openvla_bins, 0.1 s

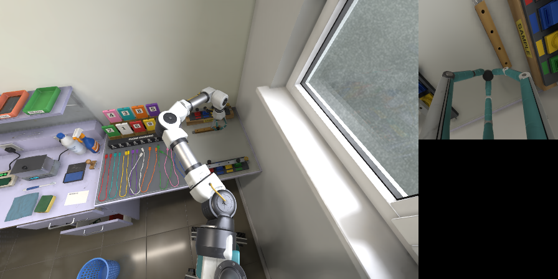R 62 -83 1147, 1 50 87, 71 -61 35, 22, tips 0 -17 199, 14 8 199, -16 10 199. Base. Head -84 56. Camera 1002, 0 -55 -83

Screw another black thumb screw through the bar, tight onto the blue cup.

128 144 117 125 107 94 11 128 128 128 128 128 128 128 128 128 128 128 128 128 128
